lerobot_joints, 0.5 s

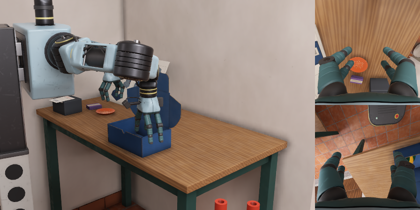R joints 108 76 -124 138 -100 76 156, 324 -250 151, 0 0 -100, 7 100 0, 112, tips 19 -66 131, 19 66 131, -19 66 131, -19 -66 131. L joints 87 76 -103 107 85 -75 50, 428 366 124, 0 -1 -100, -94 -33 0, 68, tips 19 42 131, 19 -42 131, -19 -42 131, -19 42 131. Torso joints 750. Base. Camera -226 -1366 611, 45 85 -28, 89 -46 0
{"right_j1.pos": 107.6, "right_j2.pos": 76.2, "right_j3.pos": -123.5, "right_j4.pos": 138.2, "right_j5.pos": -99.6, "right_j6.pos": 76.1, "right_j7.pos": 156.1, "right_grip.pos": 100, "right_thumb_x.pos": 18.9, "right_thumb_y.pos": -66.1, "right_thumb_z.pos": 130.8, "right_index_x.pos": 18.6, "right_index_y.pos": 66.1, "right_index_z.pos": 131.4, "right_middle_x.pos": -18.6, "right_middle_y.pos": 66.4, "right_middle_z.pos": 131.3, "right_ring_x.pos": -18.6, "right_ring_y.pos": -66.1, "right_ring_z.pos": 131.1, "left_j1.pos": 86.9, "left_j2.pos": 76.2, "left_j3.pos": -103.0, "left_j4.pos": 106.7, "left_j5.pos": 84.8, "left_j6.pos": -74.7, "left_j7.pos": 50.5, "left_grip.pos": 61, "left_thumb_x.pos": 18.6, "left_thumb_y.pos": 42.2, "left_thumb_z.pos": 130.9, "left_index_x.pos": 18.6, "left_index_y.pos": -42.2, "left_index_z.pos": 131.0, "left_middle_x.pos": -18.6, "left_middle_y.pos": -41.9, "left_middle_z.pos": 131.1, "left_ring_x.pos": -18.6, "left_ring_y.pos": 42.1, "left_ring_z.pos": 131.5, "t1.pos": 750.0, "forward.pos": 0.0, "left.pos": 0.0, "turn_left.pos": 0.0}

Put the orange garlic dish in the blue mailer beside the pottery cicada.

{"right_j1.pos": 107.6, "right_j2.pos": 76.1, "right_j3.pos": -123.5, "right_j4.pos": 138.1, "right_j5.pos": -99.6, "right_j6.pos": 76.1, "right_j7.pos": 156.0, "right_grip.pos": 100, "right_thumb_x.pos": 18.9, "right_thumb_y.pos": -66.3, "right_thumb_z.pos": 131.1, "right_index_x.pos": 18.6, "right_index_y.pos": 66.0, "right_index_z.pos": 131.5, "right_middle_x.pos": -18.6, "right_middle_y.pos": 65.8, "right_middle_z.pos": 131.7, "right_ring_x.pos": -18.6, "right_ring_y.pos": -66.0, "right_ring_z.pos": 131.2, "left_j1.pos": 80.1, "left_j2.pos": 78.2, "left_j3.pos": -102.4, "left_j4.pos": 84.8, "left_j5.pos": 90.0, "left_j6.pos": -67.6, "left_j7.pos": 51.4, "left_grip.pos": 61, "left_thumb_x.pos": 18.6, "left_thumb_y.pos": 42.2, "left_thumb_z.pos": 130.9, "left_index_x.pos": 18.6, "left_index_y.pos": -42.4, "left_index_z.pos": 131.0, "left_middle_x.pos": -18.6, "left_middle_y.pos": -42.8, "left_middle_z.pos": 131.1, "left_ring_x.pos": -18.6, "left_ring_y.pos": 43.1, "left_ring_z.pos": 131.3, "t1.pos": 750.0, "forward.pos": 0.0, "left.pos": 0.0, "turn_left.pos": 0.0}
